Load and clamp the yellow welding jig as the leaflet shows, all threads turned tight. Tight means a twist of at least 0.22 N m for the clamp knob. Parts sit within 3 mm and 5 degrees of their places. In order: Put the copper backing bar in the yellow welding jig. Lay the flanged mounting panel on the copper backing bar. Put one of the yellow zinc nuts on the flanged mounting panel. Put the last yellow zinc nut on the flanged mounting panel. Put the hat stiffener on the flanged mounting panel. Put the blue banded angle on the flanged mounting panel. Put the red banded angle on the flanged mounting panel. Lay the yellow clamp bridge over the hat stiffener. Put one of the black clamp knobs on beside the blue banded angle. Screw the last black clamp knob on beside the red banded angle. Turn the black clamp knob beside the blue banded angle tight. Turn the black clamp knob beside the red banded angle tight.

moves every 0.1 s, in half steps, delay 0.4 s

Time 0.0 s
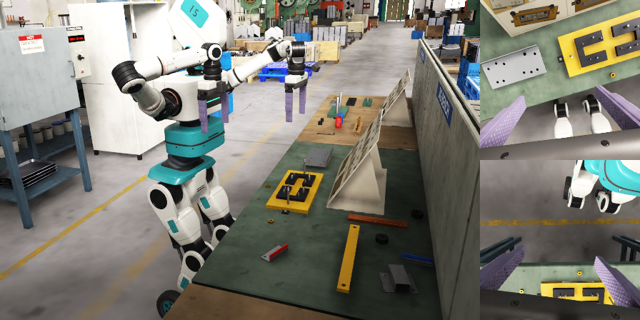C522 R473605599500600500550500587128e411550559 L553610643500600500451500413128e541550716

hold
B497500496
B490500485
B481500471
B472501458
R496500500 L496498498 B464502447
B458503438
R497498501 B454503432
R497498501 L497498501 B453503429
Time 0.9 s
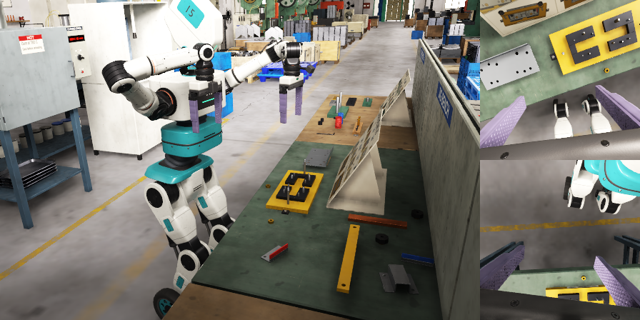C522 R460605600500600500557500582128e394550566 L543610637500600500444500417128e537550712

B453503429
L500500500 B456503433
B460502440
B466502449
B474501460
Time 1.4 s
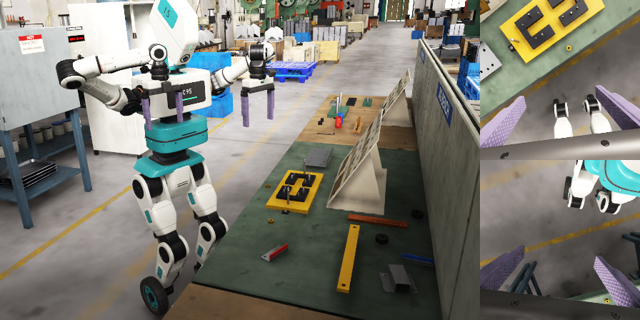C522 R421605610500600500574500567128e354551588 L510610627500600500426500433128e524550701

B482501473
R504502497 L504502500 B492500487
R505502498 B501500493
B510500488
B519500477
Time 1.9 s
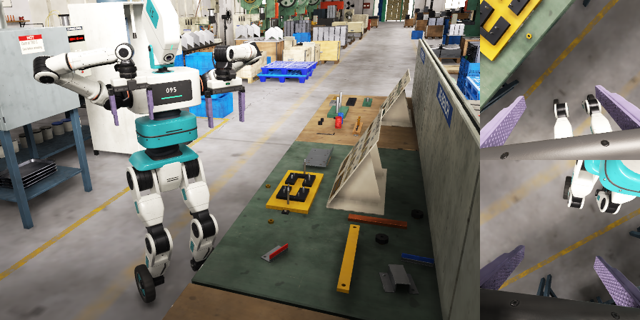C522 R389605627500600500586500550128e316551623 L480610624501600500414500450128e508550694

R498500499 L499502497 B527499465
B534498454
L499502497 B540498446
B545497439
R498500499 L499500497 B550497432
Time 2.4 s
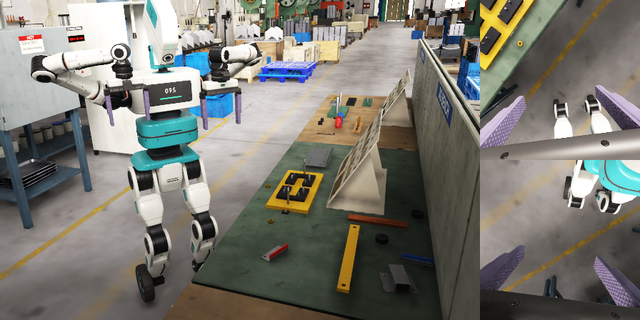C522 R387605622500600500590500544128e313550623 L477610613500600500410500456128e509550680

B554496428
B556496425
B556496424
L497500501 B556496425
B554496428
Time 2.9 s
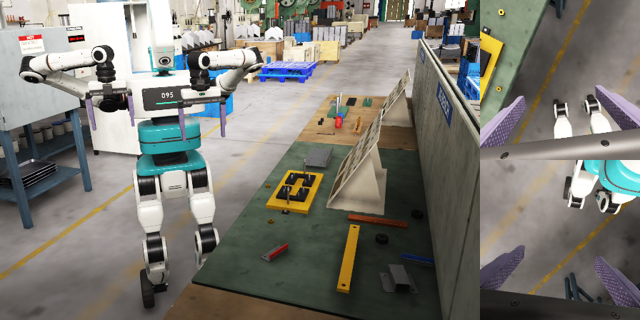C522 R375605606500600500597500523128e304551623 L461610577500600500403500476128e508550642

B551497432
B547497437
B541498444
L502498501 B535498453
B528499463
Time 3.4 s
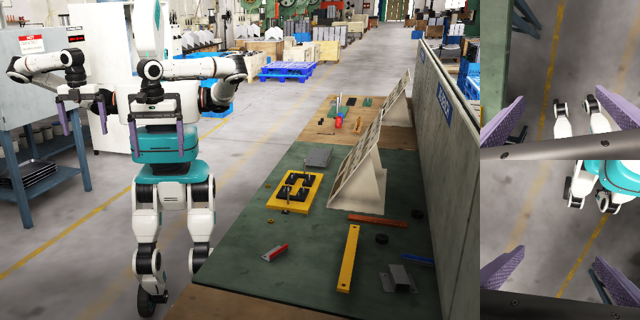C522 R355605589500600500600500495128e292551626 L429610536500600500400500505128e492550585

R502500501 B520500473
B511500484
R502498501 L504500502
B501500504
R502500501 B502500510
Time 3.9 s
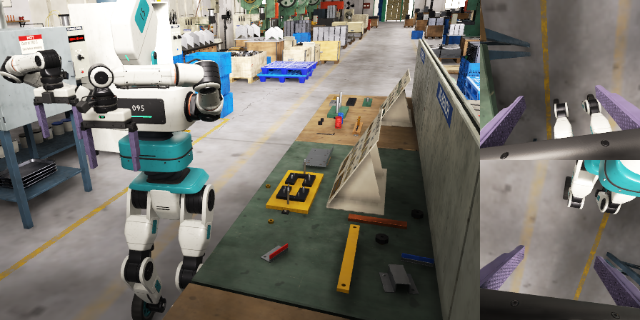C522 R339605581500600500597500475128e283551630 L401610515500600500403500524128e470550546

B505500515
B507500521
L502500501 B508501526
B510501531
B511500537
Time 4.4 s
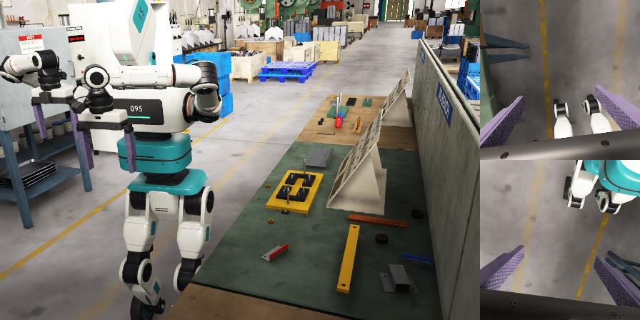C522 R339605579500600500597500476128e283550628 L403610514500600500403500523128e470550545

B513500542
R501500498 B514500546
B515501551
L503500499 B516501556
B518501560
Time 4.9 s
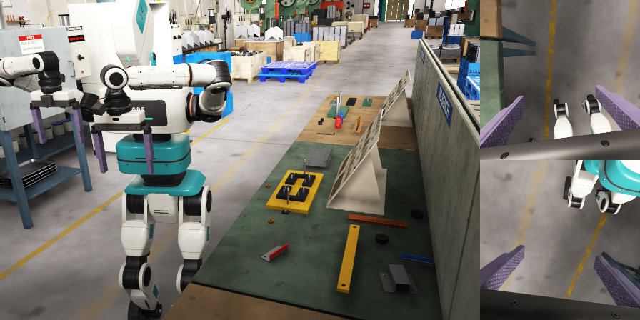C522 R347605563500600500600500490128e285550604 L419610508500600500400500510128e482550548

B519501564
B520501567
B520502570
B521502573
B522502576
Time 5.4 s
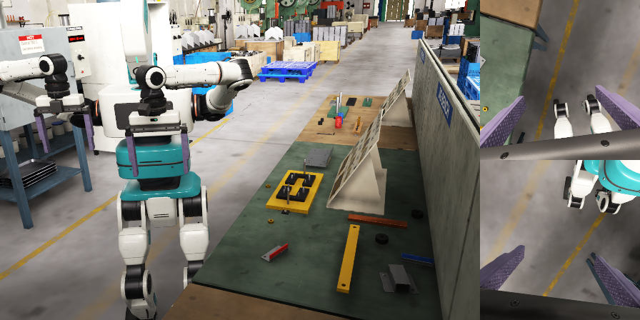C522 R364605541500600500599500512128e295550567 L447610504500600500401500487128e499550557

B523501578
B524501580
B524502581
L502500501 B524502582
R502500501 B524502583
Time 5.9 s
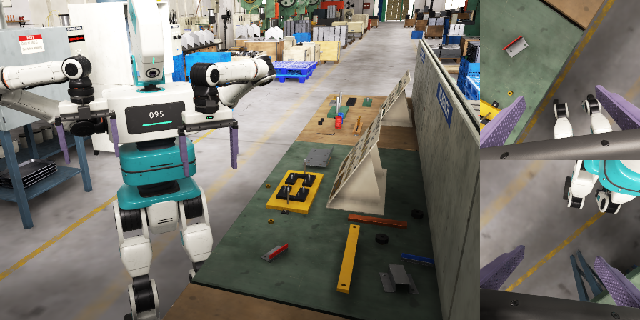C522 R393605520500600500592500540128e319550525 L482610508500600500408500460128e518550574

B524502583
B525502583
B525502583
B524502582
B523502580
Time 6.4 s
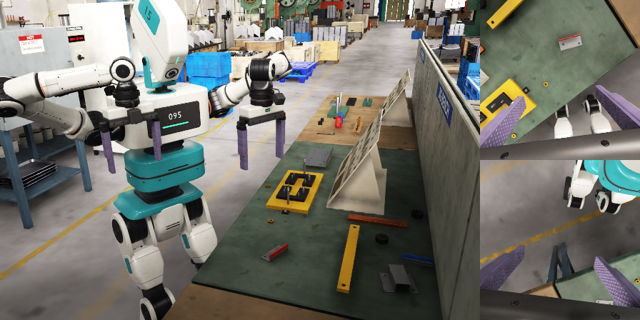C522 R430605507500600500574500567128e358550488 L519610524500600500426500433128e531550598

B523501578
B522501577
B522501575
B521502571
B520502568
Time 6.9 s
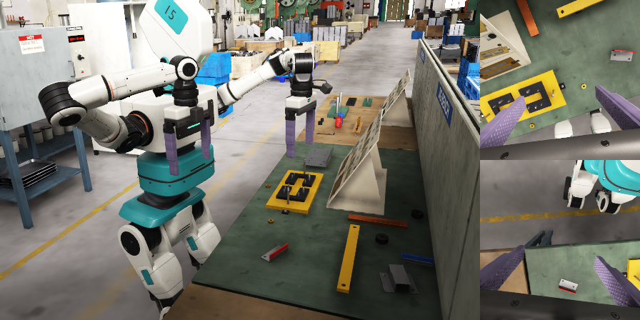C522 R469605507500600500549500587128e407550466 L548610550500600500451500413128e537550624

B519501565
B518501561
B517501557
B515501553
L500500500 B514500548
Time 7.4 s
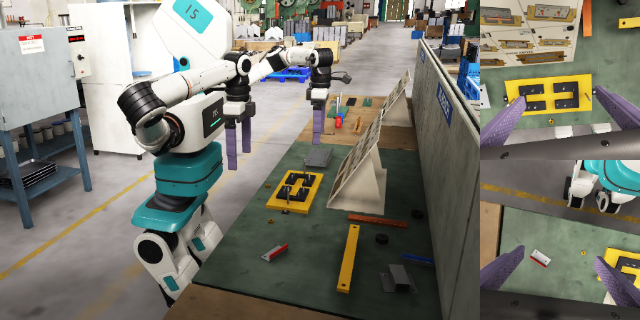C522 R501605516500600500524500597128e453550460 L566610580500600500476500403128e535550648

R498500499 B513500543
R499500497 L499500497 B512500538
B510500533
B508500528
B506501523
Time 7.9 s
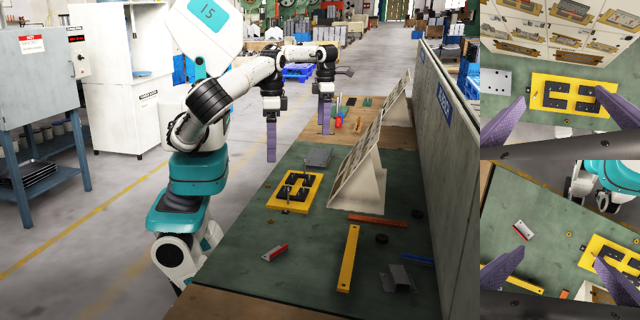C522 R523605528500600500504500600128e486550464 L573610603500600500496500400128e529550664

B505501517
R498500499 L501500498 B503500511
B502499506
hold
hold
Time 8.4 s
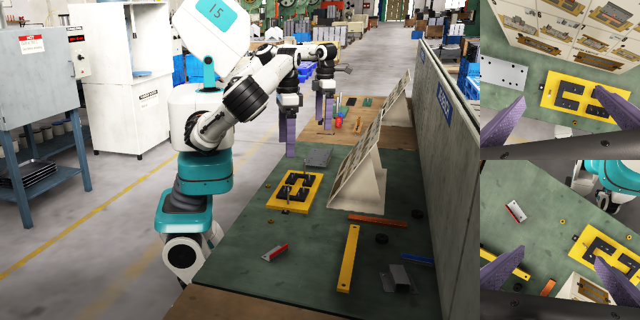C522 R532605536500600500494500600128e502550468 L575610616500600500506500400128e525550671

hold
R516488488 L502518522500486500500
R533478472 L506538544500472500500
R558484456499504502500 L509552564500462500500
R577498441498508504460 L512562575500456500496
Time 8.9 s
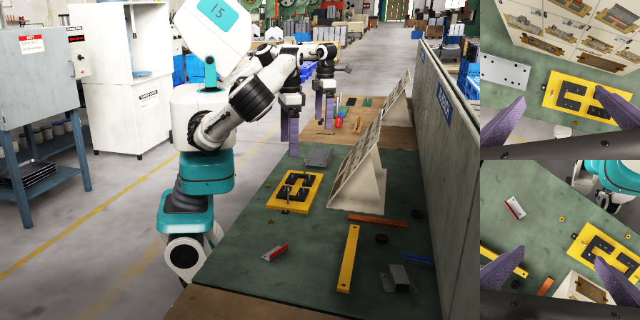C522 R533605536500600500493500600128e504551468 L576610616500600500507500400128e525550672

R588520438500510504460e514520496 L513570582500452500500
R591540440500514504460e518518501 L512572588500450500500
R590554446498516504500e527520505 L511572590500450500500
R587562452498516504460e533520511 L512574588500452500500
R584572459500516504462e537520515 L512574588500452500500
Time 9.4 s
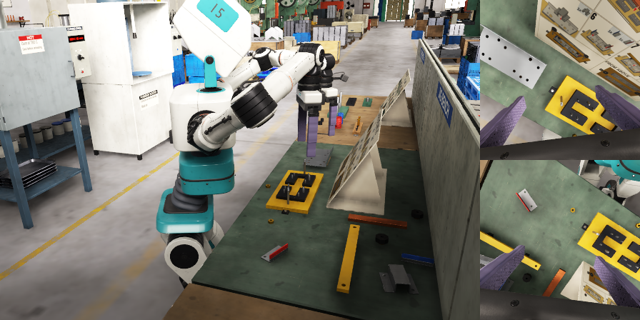C522 R550604523497600501498499600128e506555467 L578625634500600500543500410128e522557684

R580582466500516504500 L512572588500450500500
R576590473500516504500 L511566581500454500500e489524526
R574594481500518504500 L510558571501458498500
R573594496500518504500 L507546554501466498500
R575592513500516504500 L506532540502476501500
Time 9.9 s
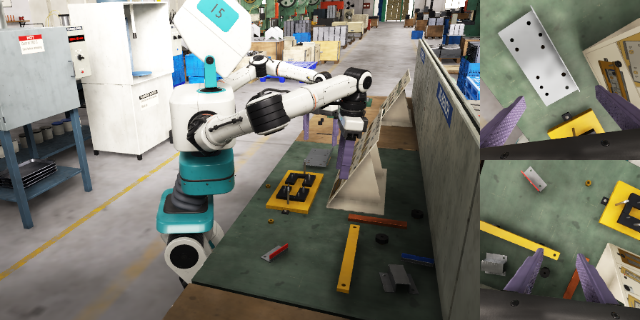C522 R573622510490600502513499599060e516561470 L582645659500600499580500440124e518566697

R575588529501516503500 L503516520502488501500
R570582542502514501500 L502504505
R555562563500510500500
R542540579500508500500
R529522572
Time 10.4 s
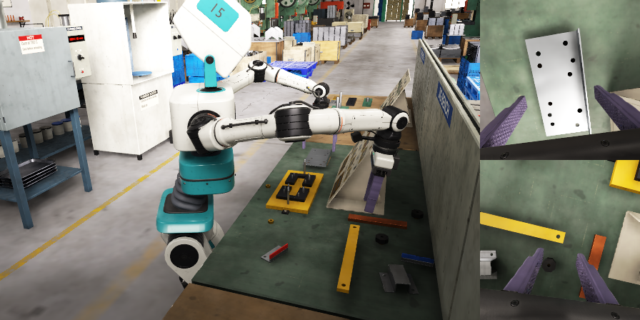C522 R593647510484599505529500596060e533572483 L584657672500600500594500465124e516571700

R518514551
R509508525
hold
hold
hold
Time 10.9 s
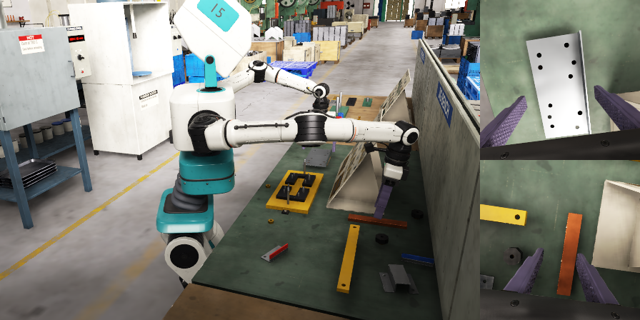C522 R604658527483598506535501594060e544580501 L584657672500600500594500465124e516571700

R500518500
R500538500e503514504
R500548500e503516506
R500542500
R498526499
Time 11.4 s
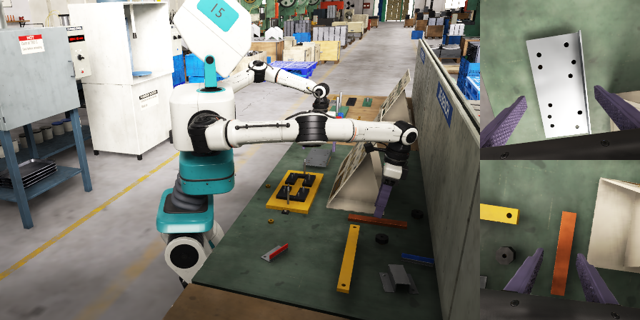C522 R604659528484598506535500594060e544581502 L584656672500600500594500465124e516571700

R500510500
hold
hold
R500500500500500500460
R500500500500500500460
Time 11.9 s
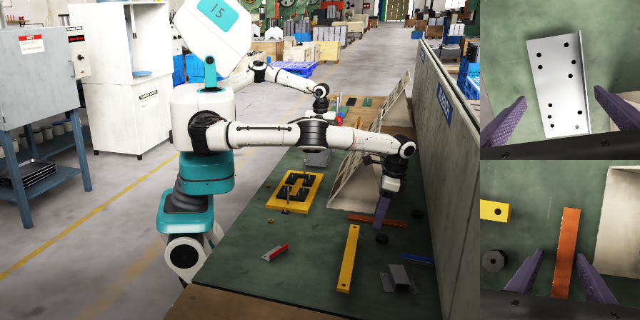C522 R604668528484598506535500594060e545584503 L584657672500600500594500465124e516571700

R500500500500500500460
R500500500500500500460
R501500498500500500470
R500500500
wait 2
R500492500
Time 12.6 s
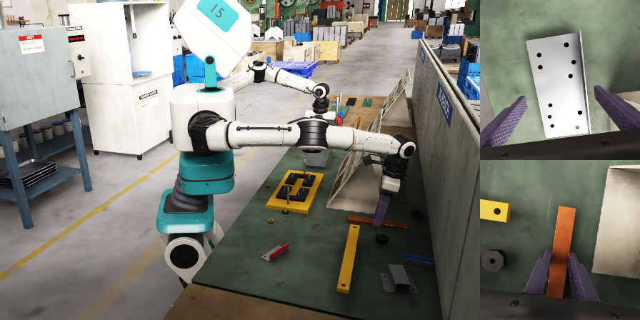C522 R604668528484598506535500594030e545584503 L584657672500600500594500465124e516571700

R499480497
R498458495
R494442486
R482446454500508500500
R463458426499516502500
R436458425497528501500
R416450446496536503500
R402442470496540503500e423458415
